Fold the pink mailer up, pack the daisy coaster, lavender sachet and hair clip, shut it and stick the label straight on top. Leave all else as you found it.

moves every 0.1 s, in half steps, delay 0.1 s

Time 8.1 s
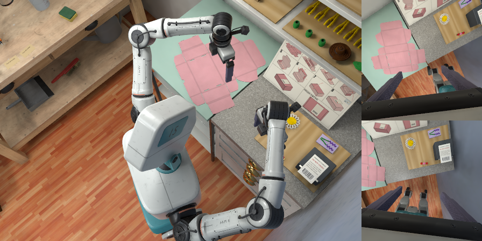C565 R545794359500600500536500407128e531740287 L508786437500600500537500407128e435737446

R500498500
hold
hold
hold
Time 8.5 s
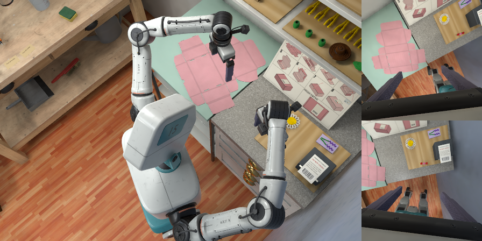C565 R545794359500600500536500407128e531740287 L508786437500600500537500407128e435737446

hold
B500500503
B499500509
B499500516
B499500524
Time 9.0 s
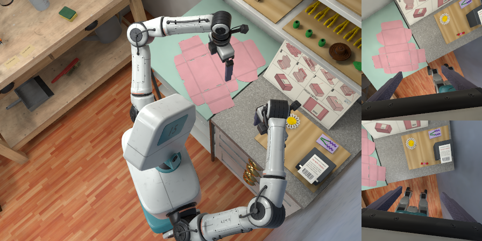C565 R545794361500600500538500408128e532740289 L506786439500600500538500408128e432737446

R500500502 L498500502 B498500531
B498500537
B497500544
B497500550
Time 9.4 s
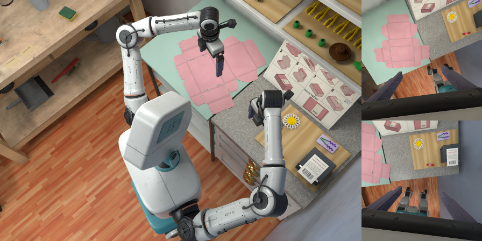C565 R540794372500600500547500412128e535740300 L493786445500600500548500412128e418737444

B497500555
L498500500 B496500561
B496499566
R498498500 B496499569
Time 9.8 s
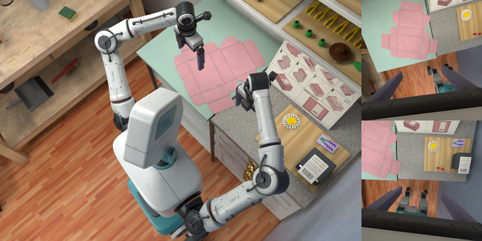C565 R530794388500600500562500422128e538740317 L470786452500600500563500422128e395737438

B496500573
R498500500 B495500576
B495500578
L498498498 B495500580
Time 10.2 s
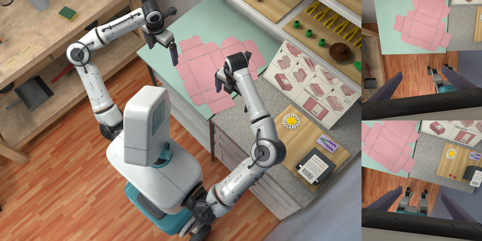C565 R512794407500600500579500438128e536740340 L440786455500600500579500439128e369737424

B495499581
B495499581
B496500581
B496500580
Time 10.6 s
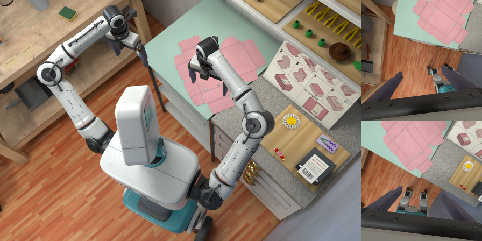C565 R489794422500600500592500460128e528740363 L406786450500600500592500460128e346737402

R500500502 B495500578
B495500576
B496499573
B496499569
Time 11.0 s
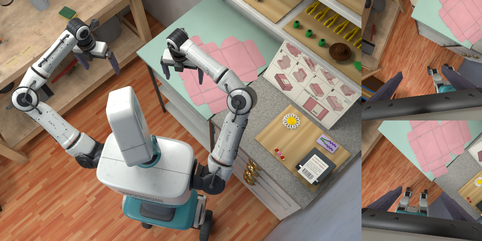C565 R463794430500600500599500483128e516740383 L376786438500600500599500484128e330737377

L502500502 B496500565
B496500560
B497500555
R502500500 B497500549
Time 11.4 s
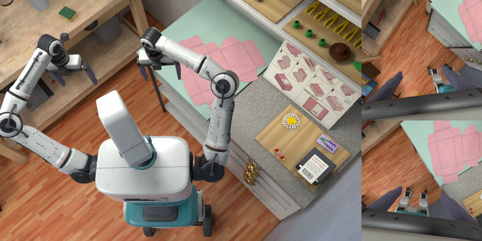C565 R442794432500600500600500503128e504740396 L355786422500600500600500503128e322737355

B497500543
B498500537
B499500531
L502500502 B499500523
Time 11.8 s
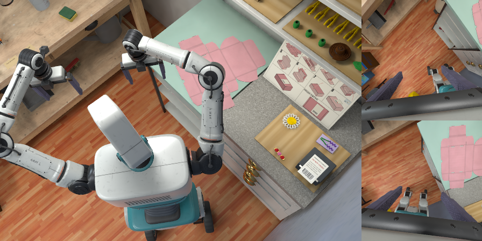C565 R428794431500600500599500516128e495740402 L343786410500600500599500516128e319737340

B499500516
R504500499 L502500502 B499500509
B502500504
B512500505
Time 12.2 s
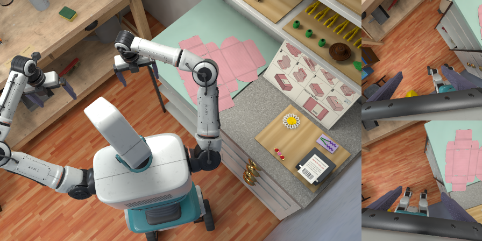C565 R423794430500600500598500520128e492740404 L340786406500600500598500521128e319737337

B526500511
B539500518
B549501522
R496502503 B556502525
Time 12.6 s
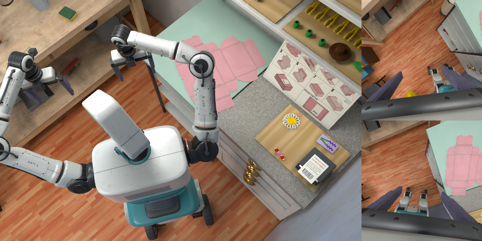C565 R416794443500600500597500524128e485740423 L334786415500600500597500524128e315737347

L498500500 B559502526
B557501526
B551501524
B543501520
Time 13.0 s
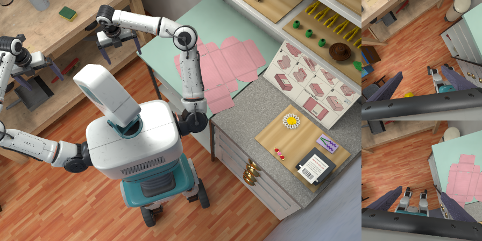C565 R400794466500600500595500532128e470740451 L320786432500600500595500532128e307737362

B532500514
R502498498 B518500508
L504498497 B505500501
B500500493
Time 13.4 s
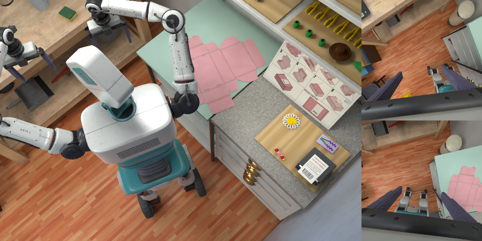C565 R392794477500600500593500536128e464740461 L313786440500600500593500536128e304737367

B501500484
B503500474
R501502506 L499502506 B505500465
B507500456
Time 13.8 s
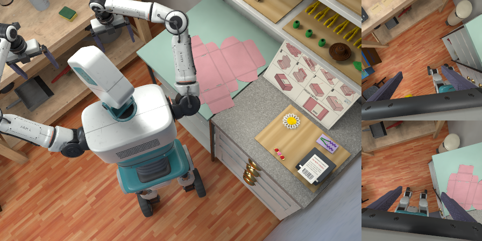C565 R398794479500600500595500530128e471740458 L317786447500600500595500530128e303737377

B509500449
L502500502 B509499442
B510499436
R504500499 B510499431
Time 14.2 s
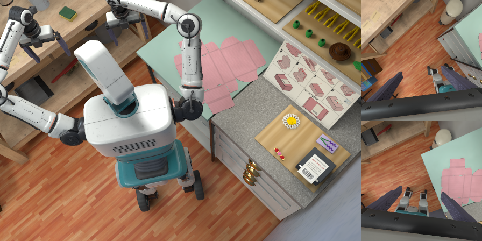C565 R416794484500600500599500513128e485740452 L331786466500600500599500514128e306737402

B510500427
B511500424
L500500500 B511499422
B511499422
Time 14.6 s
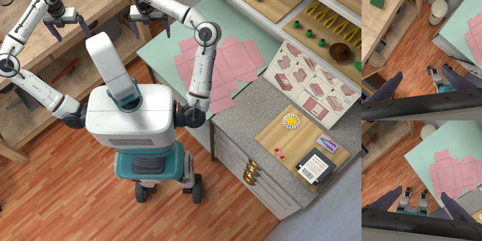C565 R441794486500600500600500490128e502740439 L354786489500600500600500490128e315737432

B511499422
B511499424
B511499428
B510500432
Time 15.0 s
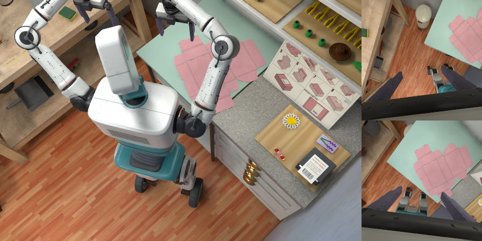C565 R468794483500600500594500467128e514740422 L384786506500600500594500467128e332737460

B509500437
B508499443
R498500500 B507499450
B506500458
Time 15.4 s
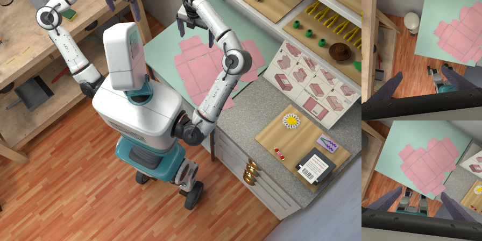C565 R487794475500600500586500449128e521740408 L409786514500600500586500450128e349737478

L498500500 B505500467
L496500501 B504500476
B502500485
R498500500 L498500498 B501500494
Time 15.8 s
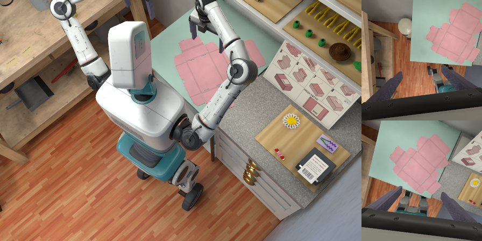C565 R496794471500600500581500442128e523740401 L422786516500600500581500442128e357737485

hold
hold
hold
hold
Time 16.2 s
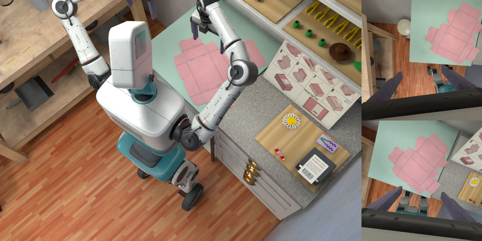C565 R496794470500600500581500441128e523740402 L422786516500600500581500441128e357737485

L486508501502510489500
L470518502506518480474
L466524505509522476500
L473526508513522473460
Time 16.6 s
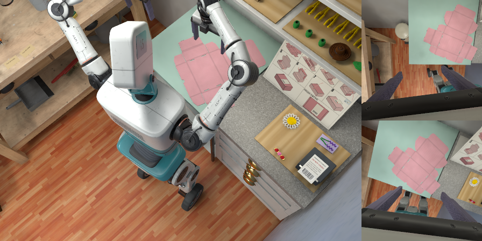C565 R497794470500600500581500441128e523740401 L418789517510599503575494434128e344745485

L480528512517522472460
L483532518521524473460
L488534523527526472460
L496536529534526468462
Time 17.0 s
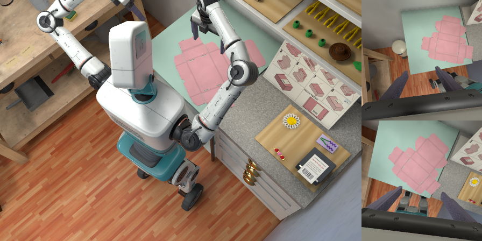C565 R497794470500600500581500441128e523740401 L414795520533594513559490420088e327766484

L504536538543526469500
L511534543551526471500
L518530547560526475500
L526526550569526480500e501654465
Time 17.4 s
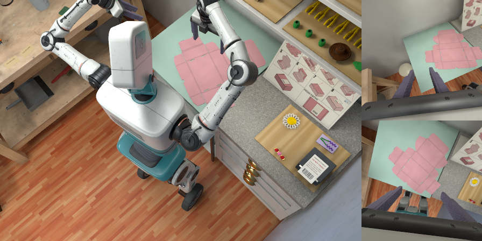C565 R497794470500600500581500441128e523740401 L416803528558574534541510409050e320802482

L534518548579524488500
L540510545587524495500
L550500535593524504500
L558496523594522511500
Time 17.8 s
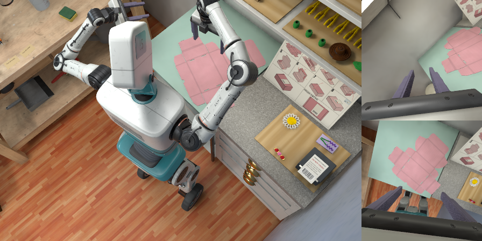C565 R497794470500600500581500441128e523740401 L424806539573539557526561425050e323827471

L557496509580518514500
L553500497562514514500
L550500494553514512500
L547500492551514512500
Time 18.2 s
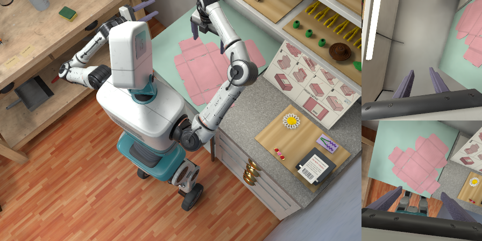C565 R497794470500600500581500441128e523740401 L436805540578512561510594469050e324832469

L552504485552512514500
L558506476552512514500
L560506473552514514500
L558508472552514516500
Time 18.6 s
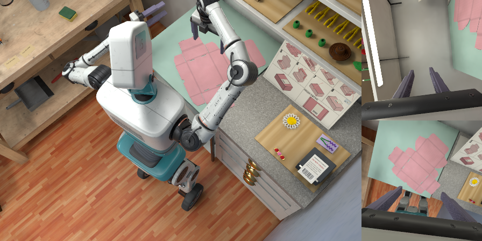C565 R497794470500600500581500441128e523740401 L449806536583496555499600509050e329836471

L559514468550514514500
L559520461550516514500
L559522457550516516500
L553522461546514515500
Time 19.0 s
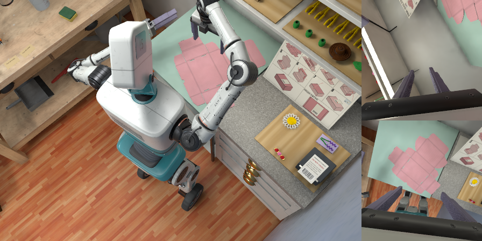C565 R497794470500600500581500441128e523740401 L462809528590486541492587548050e334837475

L532514477526510509500
L511504492
hold
L498500500500500500500
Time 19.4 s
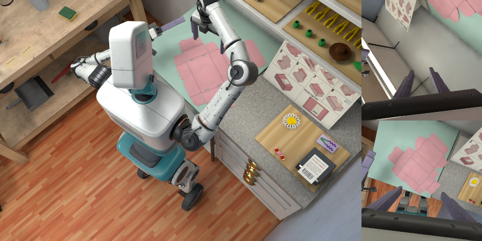C565 R497794470500600500581500441128e523740401 L468812523593485534490578562050e335837478

hold
R500504500500500500493 L507506494507502503500
R497522496500504500500 L543532463541516512500
R497542495500506500486 L577560429580530522500
